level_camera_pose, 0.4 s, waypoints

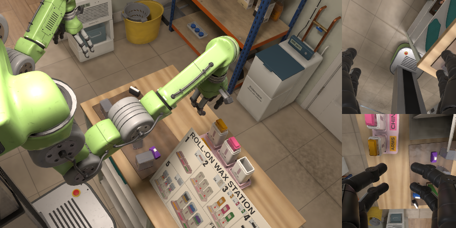R 206 841 627, 3 100 1, -86 3 -52, 36, tips 19 -26 146, 18 26 147, -18 26 147, -18 -26 147. L -306 938 963, 0 100 0, 90 0 -43, 126, tips 18 74 147, 18 -74 147, -18 -74 147, -18 74 147. Base. Camera 1133, 8 82 57, 100 -10 0
R552710407503600501414503448036t500500500i500500500m500500500r500500500 L424735491500600500590500457126t500500500i500500500m500500500r500500500 B500500500

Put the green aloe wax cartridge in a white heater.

R517724421503600504417505445035
